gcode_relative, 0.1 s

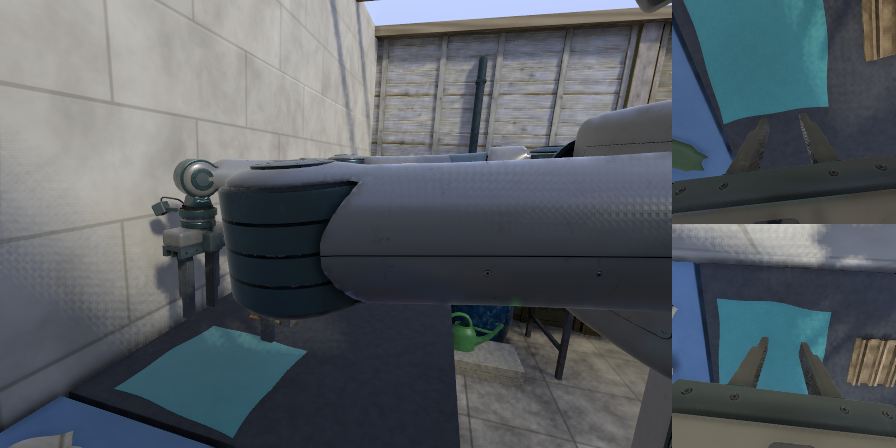R 756 -201 104, 0 0 -100, -34 -94 0, 50. L 586 -138 104, -1 0 -100, -35 -94 0, 50. Base. Camera 466 424 409, 4 -98 -19, -100 -5 4

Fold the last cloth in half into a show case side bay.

T1 G91 G1 X5.1 Y2.3 Z-11.6 A-0.1 B-0.1 C0.2 S50.4
T2 G91 G1 X5.0 Y2.1 Z-11.2 A-0.1 B-0.1 C0.2 S50.4
